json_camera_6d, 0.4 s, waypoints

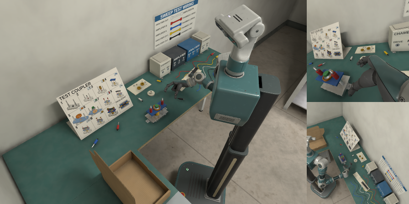R 122 -57 1457, -58 82 6, -69 -52 50, 81, tips 15 0 124, 23 95 126, 7 97 125, -10 40 66, -21 39 59. Base. Camera 1113, 0 -69 -72
{"arm": {"position": [0.122, -0.057, 1.457], "rotation": [-0.438, -0.243, -0.865, -0.691, -0.525, 0.497], "gripper": 0.081, "thumb": [0.015, 0.000, 0.124], "index": [0.023, 0.095, 0.126], "middle": [0.007, 0.097, 0.125], "ring": [-0.010, 0.040, 0.066], "little": [-0.021, 0.039, 0.059]}, "base": [0.000, 0.000, 0.000]}

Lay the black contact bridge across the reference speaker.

{"arm": {"position": [0.175, -0.112, 1.518], "rotation": [-0.528, -0.046, -0.848, -0.723, -0.499, 0.477], "gripper": 0.056, "thumb": [0.015, 0.009, 0.124], "index": [0.023, 0.076, 0.125], "middle": [0.006, 0.077, 0.125], "ring": [-0.010, 0.040, 0.065], "little": [-0.022, 0.039, 0.059]}, "base": [0.000, 0.000, 0.000]}
